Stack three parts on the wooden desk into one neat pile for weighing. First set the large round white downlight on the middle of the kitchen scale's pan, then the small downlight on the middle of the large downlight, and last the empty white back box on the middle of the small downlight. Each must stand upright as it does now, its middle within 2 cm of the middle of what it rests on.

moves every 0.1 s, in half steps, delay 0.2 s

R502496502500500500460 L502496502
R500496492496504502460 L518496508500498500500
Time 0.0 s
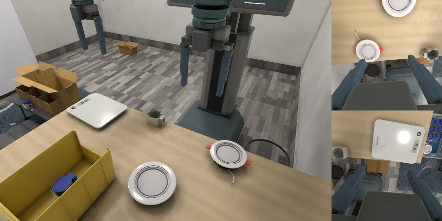C538 R437564418500600500414500551080e453501438 L523564351500600500413500549080e535501374

R498496476490510506460 L544496519500496500500
R503494460484516508500 L572496533500492502500
R507492448478520508460 L589496543500490502500
R511488440474520506471 L599496550500490500500
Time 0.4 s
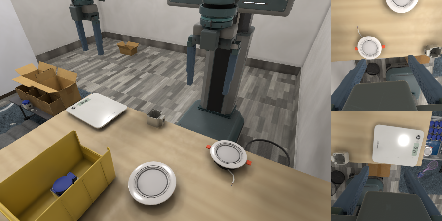C538 R437564413497600494417501556051e455501437 L532564355500600500412500547080e543501378

R517486436472520504500 L599496554500490500500
R523484436472522498500 L597496557500488500500
R529482438472520494500 L595496561500488498500
R535480441472518490500 L591496565500488498500
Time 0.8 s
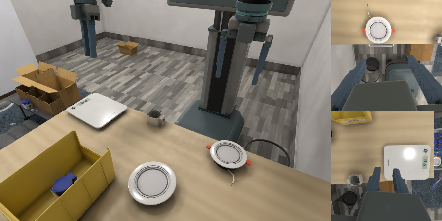C538 R440562399492597476427511568022e460501435 L553564366499600500408499539080e562501390

R541476443472518486500 L589496567500488500500
R545474445472516482500 L585496569500488500500
R549474449474514480500 L581496569500490500500
R553472453476514478500 L567496563500490498500
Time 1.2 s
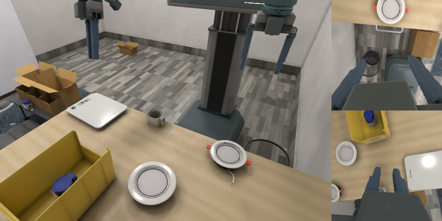C538 R448558386497590457439532572022e464501434 L572564380499600499405500531080e579501405

R557472457478512476500 L551496551500492498500
R559470461480512472500 L532498532
R561470465482510470500 L514498514500498500500
R560470469484508470500
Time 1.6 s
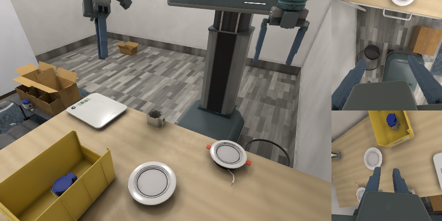C538 R460553376508582443454554571022e469501433 L583564391500600499403500526080e589501416

R558470475486506472500
R552474483490504474500
R540478489494504480500
R524484494496502486500
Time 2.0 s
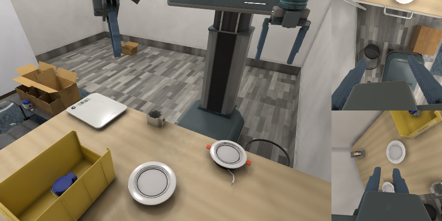C538 R472548370521573435470568567022e472501432 L583564391500600499403500525080e589501416

hold
R502494502
hold
hold
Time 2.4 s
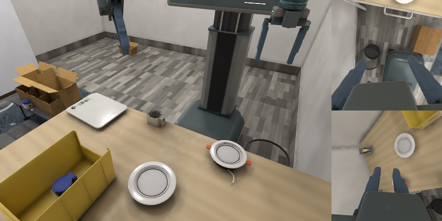C538 R475546369525571434475571566022e473501432 L583564391500600499403500525080e589501416

hold
R500498502
R500502502 L500502502
R500510502e500514500 L500510502e500514498
R500520502e500524500 L500520502e500524498
R500528502e500532500 L500530502e500532498
R502536502e500540500 L500538502e500540498
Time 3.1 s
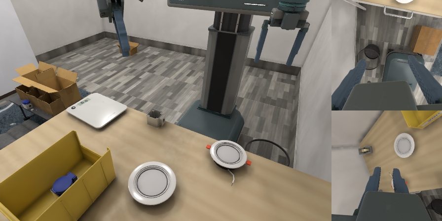C538 R475549369525571434475571566022e473504432 L583567391500600499403500525080e589504416

R502544502e502544498 L502546502e500544498
R500552502e502544494 L502552502e500544498
R500552502e502544494 L500554502e500544498
R500550502e502544496 L500554502e500544498
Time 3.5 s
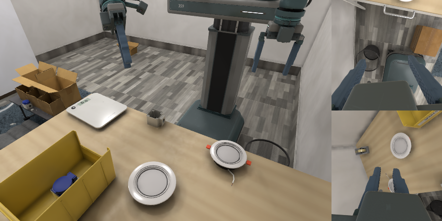C538 R475558369525572435475570567022e473513432 L583576391500600499403500525080e589513416

R502550502e502544498 L500556502e500544498
R502548502e500544498 L500554502e500544498
R500546502e500544500 L500554502e500544498
R500548502e500544498 L500556502e500544498
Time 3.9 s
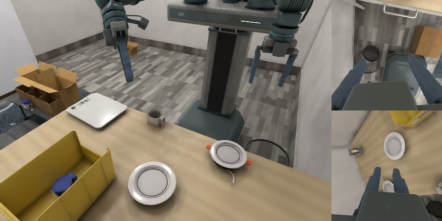C538 R475569369524572435475569568022e473523431 L583586391500600499403500525080e589523416

R500548502e500544498 L502556502e500544496
R502548502e500544498 L502556502e500544496
R500548502e500544498 L500556502e500544496
R500548502e500544498 L500556500e500544496
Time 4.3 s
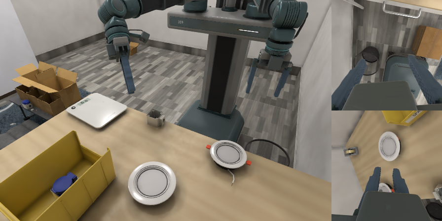C538 R475579369524572435475569568022e473533431 L583596391500600499403500525080e589533416

R500548502e500544498 L500556500e500544496
R500546502e500544500 L500554502e500544498
R500546502e500544500 L500554502e500544498
R500548502e500544498 L500554502e500544498
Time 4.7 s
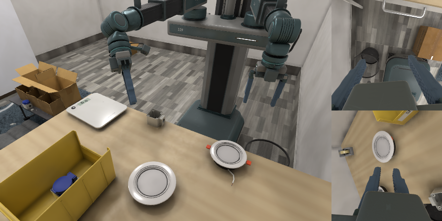C538 R475590369524572435475569567022e473543431 L583607391500600499403500525080e589543416

R502548502e502544498 L502554502e500544498
R502548502e502544498 L502554502e500544498
R500548502e500544498 L500554502e500544498
R500546500e500544498 L500554502e500544498
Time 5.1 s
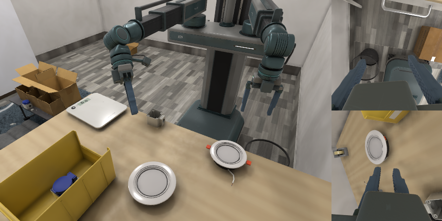C538 R475599369524572435475569568022e473553431 L583616391500600499403500525080e589553416

R500546500e500544498 L500554502e500544498
R500544502e500544500 L500552500e500544496
R500538502e500544504 L500546500e500544496
R500530502e500538506 L500536502e500538498
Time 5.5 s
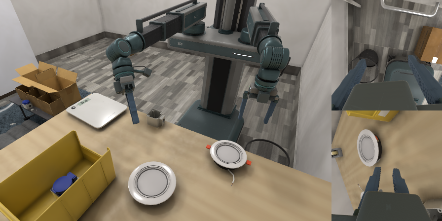C538 R475609369525572435475570567022e473563431 L583626391500600499403500525080e589563416

R500518502e500524502 L500522502e500524498
R500506502e500510500 L500508502e500510498
hold
hold
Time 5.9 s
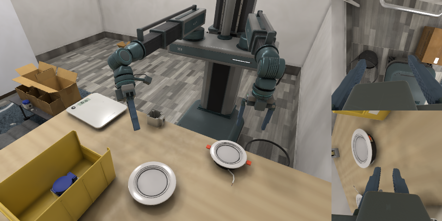C538 R475614369525571434475571566022e473569432 L583632391500600499403500525080e589569416

R506480488490500498500
R512464474480500494500
R515450466474500490500
R517438460468500488500
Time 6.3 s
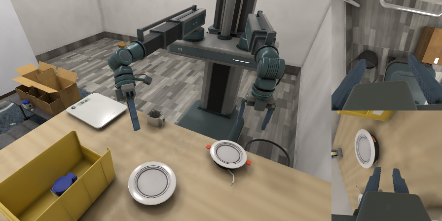C538 R476610366526565429477576561022e473569432 L583632391500600499403500525080e589569416

R515428460466500485500
R515424464464500485500
R510422470464500487500
R510424476466500487500
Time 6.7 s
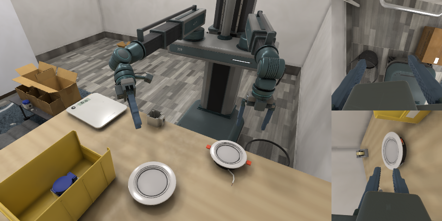C538 R479595357532541414486591538022e473569432 L583632391500600499403500525080e589569416

R506434484472500490500
R502448490478500492500
R500466496486500496500
hold
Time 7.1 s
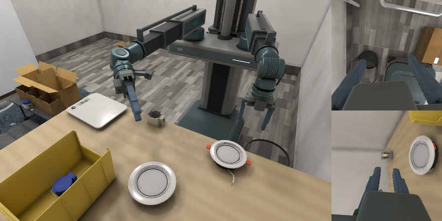C538 R480584354534523409492597522022e472569432 L583632391500600499403500525080e589569416

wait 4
R502496502
hold
hold
hold
R500498502 L502500502
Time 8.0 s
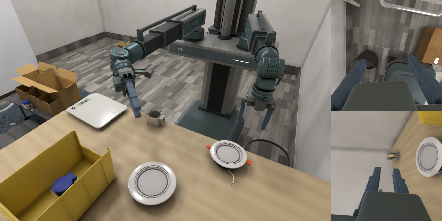C538 R480583353534521408492598519022e472569432 L583632391500600499403500525080e589569416

R500508504e500512500 L502508502e500512498
R500522502e500524500 L500522502e500524496
R502536502e500536498 L500536500e500536496
R502546502e500544498 L500548500e500544496
R500556502e500546498 L500558502e500546498
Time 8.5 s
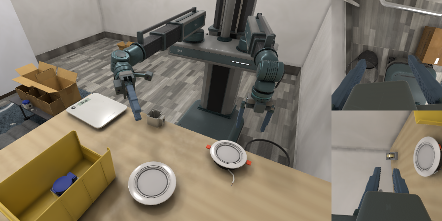C538 R480587353534521408492598520022e472574432 L583637391500600499403500525080e589574416

R500550502e498544498 L500554502e500544498
R500546502e500544498 L500554502e500544498
R500546502496500498500e500544498 L500556500e500544498
R500548502e500544498 L500556502e500544498
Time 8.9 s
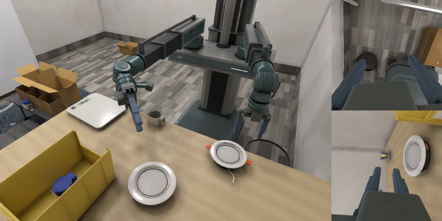C538 R480598354534522409492598521022e473584432 L583647391500600499403500525080e589584416

R500546502e500544498 L500556502e500544498
R502546502e500544498 L500556502e500544498
R500544502e500544498 L500554500e500544496
R500542500e500544498 L502552500e500544498
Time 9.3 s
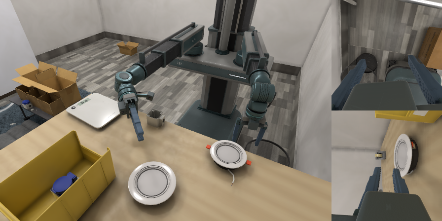C538 R480608354534522409492597521022e472594432 L583657391500600499403500525080e589594416

R500536500e498544500 L502544502e500544498
R502524502e500534500 L500530502e500534498
L500512502
R500498502
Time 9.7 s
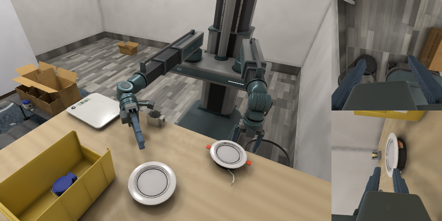C538 R480617353534521408493598519022e472603432 L583666391500600499403500525080e589603416

hold
L500496500
hold
R502498500502500500500
R504512486508500502500
R508526470514500506500
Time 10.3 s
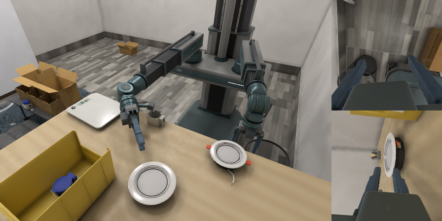C538 R480617353534521408493598520022e472603432 L583666391500600499403500525080e589603416

R513528460514500506500
R517520460510500504500
R515510464506500502500
R512502470
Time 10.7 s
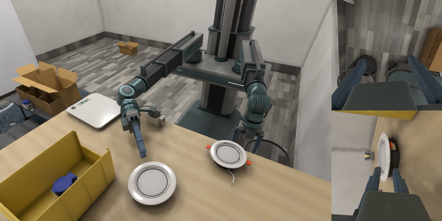C538 R482622347533529410490596527022e474603423 L583666391500600499403500525080e589603416

R508498484
hold
hold
R500496502500500500478
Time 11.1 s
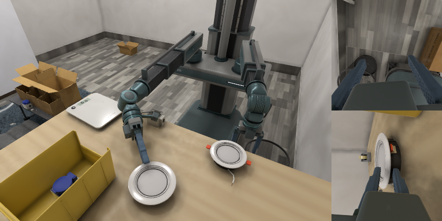C538 R484623341533531411489595529022e476603419 L583666391500600499403500525080e589603416

hold
hold
hold
hold
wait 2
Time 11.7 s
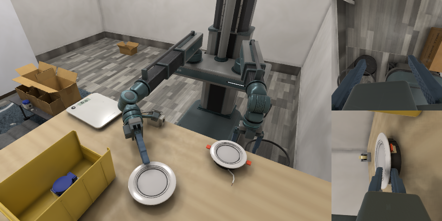C538 R484623341533531411489595529006e476603419 L583666391500600499403500525080e589603416

hold
R500498502
R500486500494500498500
R500470500488500496500
R500458502482500494500
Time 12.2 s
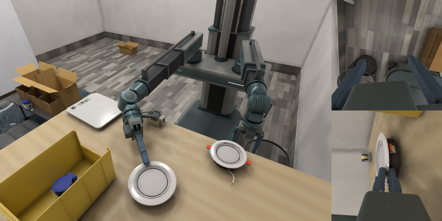C538 R485623341533530411490595528005e476603419 L583666391500600499403500525080e589603416

R500454502480500494500
R500456502482500494500
R500462502486500494500
R500476504492500496500
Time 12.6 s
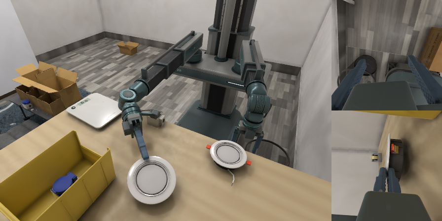C538 R484615341534517408494598516003e475603421 L583666391500600499403500525080e589603416

hold
R502492502
hold
R502490502498500500500
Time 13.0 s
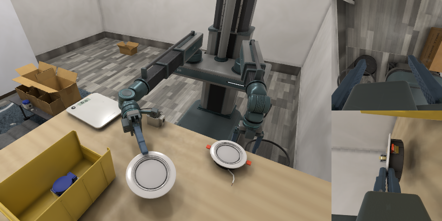C538 R484611341535512407496599511003e475603422 L583666391500600499403500525080e589603416

R504474506490500496500
R508456518482500494500
R515452552480502494500
R523458586484504494500
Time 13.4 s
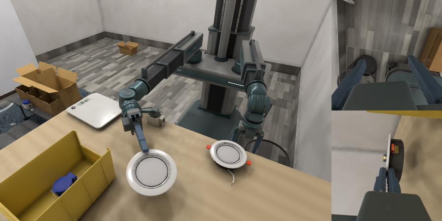C538 R485607343535505406498600505003e476603423 L583666391500600499403500525080e589603416

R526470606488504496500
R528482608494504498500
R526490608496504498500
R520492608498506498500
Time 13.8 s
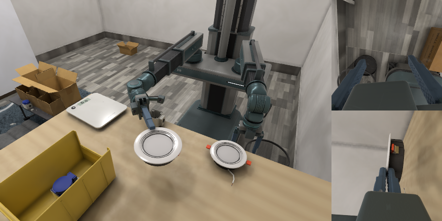C538 R491602363532497405501600497003e483603444 L583666391500600499403500525080e589603416

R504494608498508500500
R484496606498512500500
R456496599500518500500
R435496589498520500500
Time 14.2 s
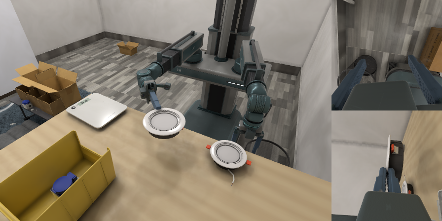C538 R492601386526496403501600496003e489603468 L583666391500600499403500525080e589603416

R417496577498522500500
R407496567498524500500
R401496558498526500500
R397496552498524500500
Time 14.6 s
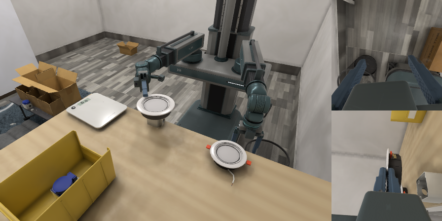C538 R475601404510496401500600496003e485603485 L583666391500600499403500525080e589603416

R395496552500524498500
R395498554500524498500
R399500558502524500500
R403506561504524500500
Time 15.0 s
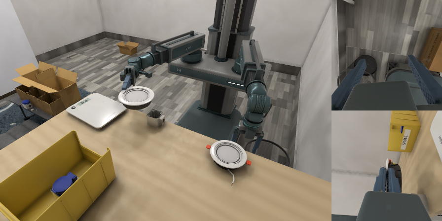C538 R453601415492496400500600496003e476603494 L583666391500600499403500525080e589603416

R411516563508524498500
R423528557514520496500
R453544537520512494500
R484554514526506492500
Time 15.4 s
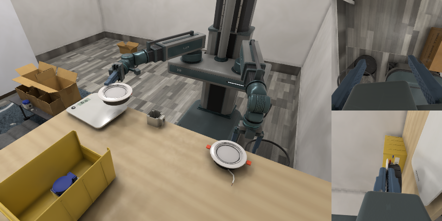C538 R434606428476503403500600503003e469603503 L583666391500600499403500525080e589603416

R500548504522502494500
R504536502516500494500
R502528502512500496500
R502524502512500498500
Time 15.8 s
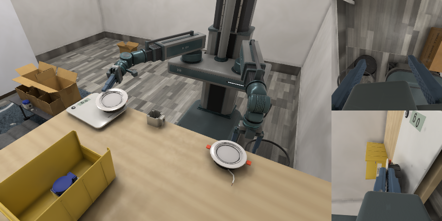C538 R431616430474519405506598518003e468603503 L583666391500600499403500525080e589603416

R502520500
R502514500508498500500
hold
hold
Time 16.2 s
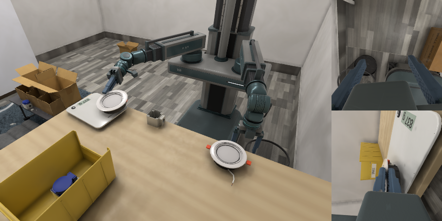C538 R431618431474523406507597522005e468603503 L583666391500600499403500525080e589603416

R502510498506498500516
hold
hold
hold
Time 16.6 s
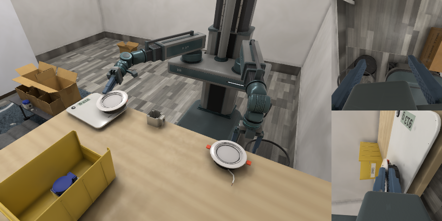C538 R431618431474523406506597522005e468603503 L583666391500600499403500525080e589603416

hold
hold
R502500504
R508494520500500500500
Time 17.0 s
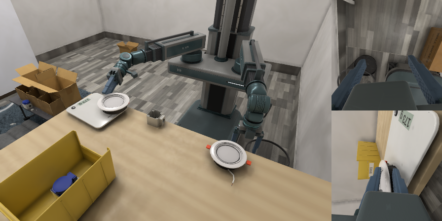C538 R432619430475525406506597524021e468603503 L583666391500600499403500525080e589603416

R511490538496500500500
R513484546494500502500
R511482540492500502500
R506486524
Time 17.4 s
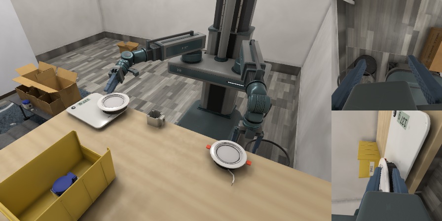C538 R433618437475523406506597522021e470603509 L583666391500600499403500525080e589603416

hold
R502496500
hold
hold
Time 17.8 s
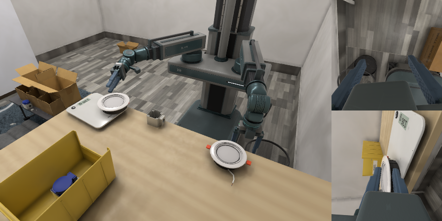C538 R434616439475520405506598519021e472603511 L583666391500600499403500525080e589603416

hold
R504500498502492500496
R508500496502484500500
R510500496502480500500
R512502496502476500500
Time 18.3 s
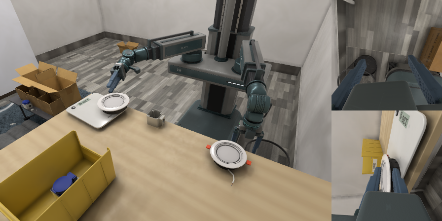C538 R435617439480521404504598520021e469603511 L583666391500600499403500525080e589603416

R514502496502474500500
R514502498502474500500
R514502504502476500500
R514502506502476500500
